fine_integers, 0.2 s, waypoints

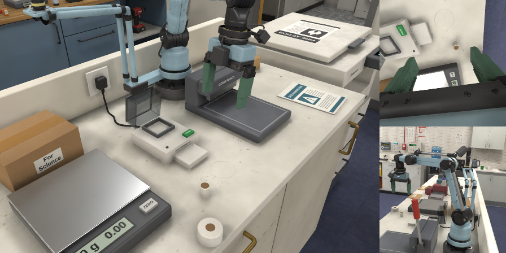R 397 -238 223, -1 -15 -99, 100 -7 0, 94. Camera 786 -781 582, -56 61 -56, 74 67 0
39684,-23755,22305,22138,20714,-1684,9400

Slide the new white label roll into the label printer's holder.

42825,-28603,19583,20179,21523,-2456,9400
